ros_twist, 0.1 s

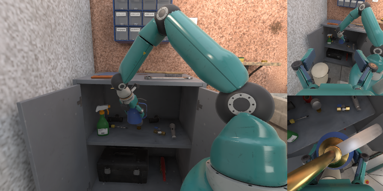R 344 -575 734, -22 -53 -82, -92 40 -1, 76. L 344 73 1055, 19 -98 -11, -98 -20 6, 96. Camera 278 112 1018, 3 -97 -26, -100 -4 2

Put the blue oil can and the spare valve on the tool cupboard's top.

right_twist: {linear: {x: 0.003, y: 0.064, z: 0.231}, angular: {x: 0.00, y: 0.00, z: 0.00}}
right_gripper: {position: 0.065}
left_twist: {linear: {x: 0.000, y: 0.000, z: 0.000}, angular: {x: 0.00, y: 0.00, z: 0.00}}
left_gripper: {position: 0.096}
